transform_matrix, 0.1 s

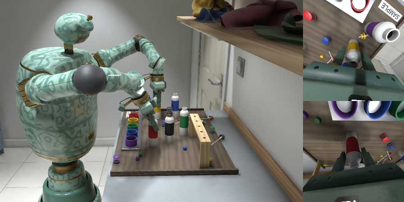R 466 -44 99, 36 20 -91, -49 87 0, 48. L 411 250 95, 0 0 -100, -50 87 0, 48. Base. Camera 715 -1080 570, -23 92 -32, 97 24 0
right matrix: -0.792 -0.493 0.359 0.466 -0.449 0.870 0.204 -0.044 -0.413 0.000 -0.911 0.099; gripper: 0.048
left matrix: -0.867 -0.499 0.000 0.411 -0.499 0.867 0.003 0.250 -0.001 0.002 -1.000 0.095; gripper: 0.048
base: 0.000 0.000 0.000

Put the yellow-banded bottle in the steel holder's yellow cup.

left matrix: -0.867 -0.499 0.000 0.412 -0.499 0.867 0.003 0.250 -0.001 0.002 -1.000 0.096; gripper: 0.032
